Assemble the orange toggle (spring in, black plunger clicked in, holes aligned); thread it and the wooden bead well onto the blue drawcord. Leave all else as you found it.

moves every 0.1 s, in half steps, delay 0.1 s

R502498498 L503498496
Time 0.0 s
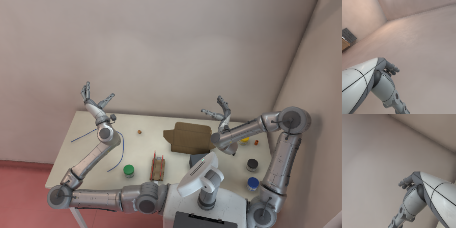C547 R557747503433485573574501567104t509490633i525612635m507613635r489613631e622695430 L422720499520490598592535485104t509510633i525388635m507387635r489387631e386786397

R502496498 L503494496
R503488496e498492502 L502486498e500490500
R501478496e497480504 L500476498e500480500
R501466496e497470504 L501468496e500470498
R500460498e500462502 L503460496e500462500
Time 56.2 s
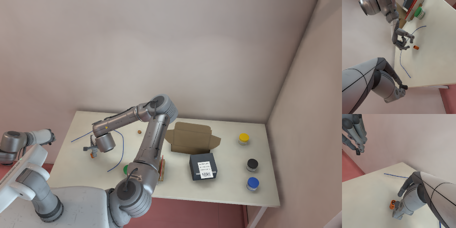C547 R403802470470595493470497595005t517535622i518567624m507547580r489543571e496704452 L350784472482586547410505456004t516464634i517435636m507453574r489455566e274701391

hold
Lt502496499i501506498
hold
hold
R502484502500502500500 L505484497500502500500
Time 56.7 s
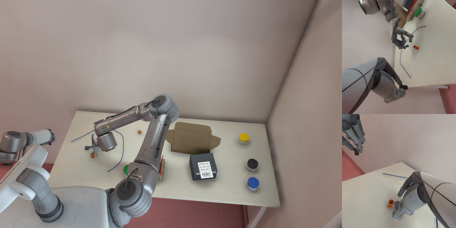C547 R404802471470595493470497595005t517535622i518567624m507547580r489543571e498703452 L350784472482586547410505456004t516465634i517436636m507453574r489455566e274701391

R503466509500506498500 L511468496500504500500
R508462534501514492500 L536472490500510500500e519472520
R513472565503524484500 L566490483500514500500
R516486592503530482500e446472509 L589510479500518500500
R518498605503532480500e443484510 L595524478500518500500
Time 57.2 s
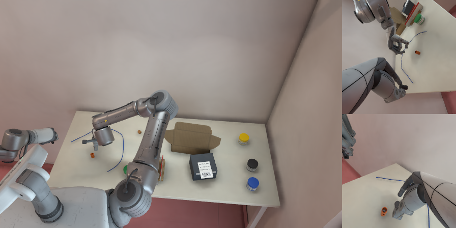C547 R406796478475597497480498598005t517535622i518567624m507547580r489543571e495697452 L357780470485586548408506462004t516465634i517436636m507453574r489455566e277697394

R518504605503530480500 L596532476500518500500
R519504603501532480500 L596532474500518500500
R519502601501530482500 L598530474500520500500
R518504596499528482500 L596532476500520500500
R515504578498524486500 L586538485500518500500
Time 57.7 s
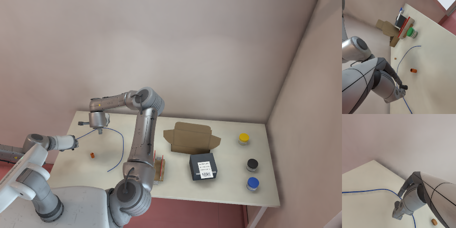C547 R410797506492600503507498600005t517535622i518567624m507547580r489543571e480697454 L383788465493587550403505477004t516465634i517436636m507453574r489455566e288706409

R509502554500518490500 L571544498500514498500
R505500529501510494500 L548540506500510498500
L527530509
L509518506
R501498496
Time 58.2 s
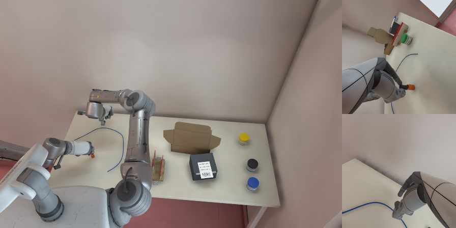C547 R413798519500600502521498598005t517535622i518567624m507547580r489543571e472702455 L399798465499587550401505488004t516465634i517436636m507453574r489455566e298717419

hold
L500498498
Rt500501500i500499500
R502510498t501504500i501495500 L502498500498502502500
R502526498t500501500i500498499 L504498503495504503500
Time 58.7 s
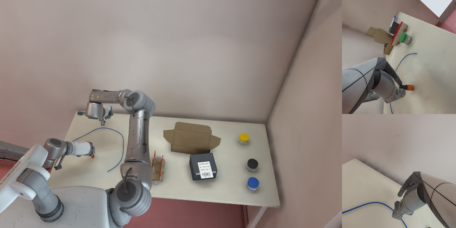C547 R413798519500600502521498598005t517536622i518566624m507547580r489543571e472702455 L399799465499587550401505488004t516465634i517436636m507453574r489455566e299718419

R502546498502500500500i500499500 L505500507491504505500
R502560498t500501500i500499500 L507500509489504504500
R502558498i500498500r500500499 L508502512491504505500
R502544498502498500500t500501500i500499500r500500501 L508506510
R500528498i500499500r500500501 L507506507
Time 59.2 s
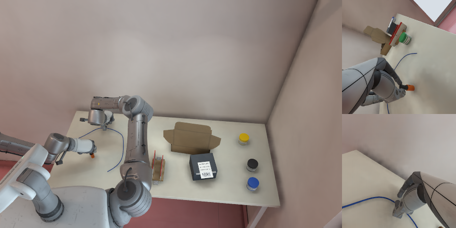C547 R413811520500600503520497598001t518538622i519563624m507547580r489543571e470710456 L400800468498590544400501492004t516465634i517436636m507453574r489455566e304711422

R501522496t500501500r500500499 L506506503
R501512496500500500500t500501500r500500499 L506504503
R500504498i500499500 L503504505
Ri500499500m500500499r500500499 L503504505
L502504500
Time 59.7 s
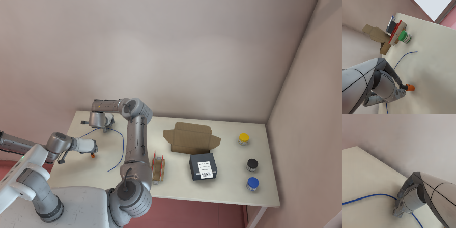C547 R413815520500600503520497598000t518539622i519562623m507547580r489543571e468713456 L401802470497590543400501492004t516465634i517436636m507453574r489455566e306712424

L500504498
L499504496
Rm500501499 L499504496
L501506496
L500504498
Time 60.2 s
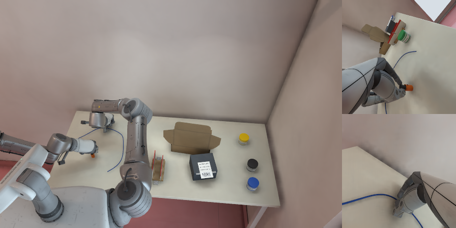C547 R413815520500600503520497598000t518539622i519562623m507547578r489543570e468713456 L401804469498590543400501492004t516465634i517436636m507453574r489455566e306714424

L500502498
L500502498
hold
hold
Lt502496499i500503499
Rt500503499i500497499m500500499r500500499 Lt501498500i500501500
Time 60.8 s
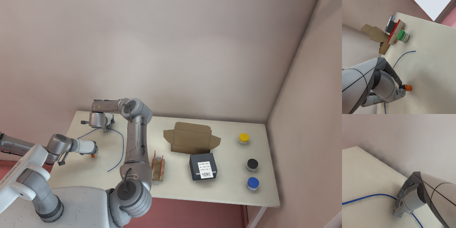C547 R413815520500600503520497598000t518539622i519562623m507547578r489543570e468714456 L401804469498590544400501492004t516465634i517436635m507453574r489455566e305715424

Rt500506498i501494498m500500497r500500497 Lt500501500i501500500
Rt500506498i501494498m500500497 Li500499500
Rt500505499m500500497r500500497 Lt500501500
Rt500504499i501497499m500500497r500500497 Lt500501500i499499500
Rt500504499m500500497 Lt500502500i500498500
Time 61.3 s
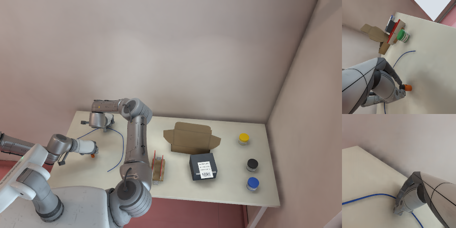C547 R413815520500600503520497598000t519544621i520557621m507547574r489543567e468714456 L401805469498590543400501492007t516467634i517435636m507453574r489455566e305715424

Rt500504499i501496499m500500497r500501497 Lt499505500i499494500m500500501r500500501
Rt500504499i500496499m500500497r500501497 Li499493500m500500502r500501503
Rt500504499m500500497r500501497 Lm500501504r500501504
Rt500504499i500495499m500501498r500501498 Lt500501500r500501504
Rm500501498 Lm500500502
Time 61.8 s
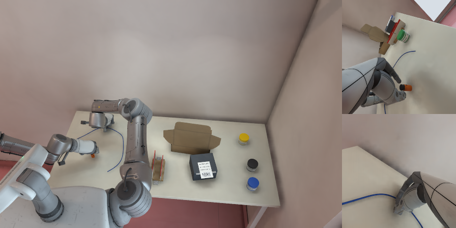C547 R413815520500600503520497598000t519544621i520557622m507547569r489545562e468714456 L401804469498590543400501492015t515472634i516429636m507453576r489456568e305715424

Rt500505498i501495498r500502499 Lm500499502
Rt500506498 Lt500499500r500500501
Rt500506498i501495498
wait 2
R503496496 L502492498
R503488496500500502500 L506486499
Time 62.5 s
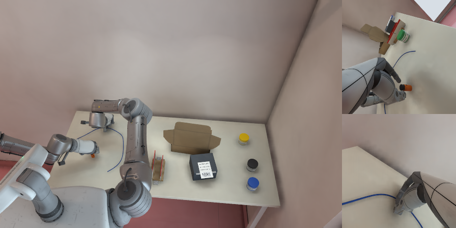C547 R413815520500600503520497598000t519544622i520557623m507548568r489547560e468714456 L401804469498590543400501492015t515471634i516427636m507453580r489457571e305715424

R500480498 L514482498e512480510
R500474498502500502500i501494497 L521482498e520482512
R499466494501500504500t501506497 L523486498e520488512
R497456493503498509500t501506497 L520492500e519500509
R494446489502498513500 L513500498e511506506
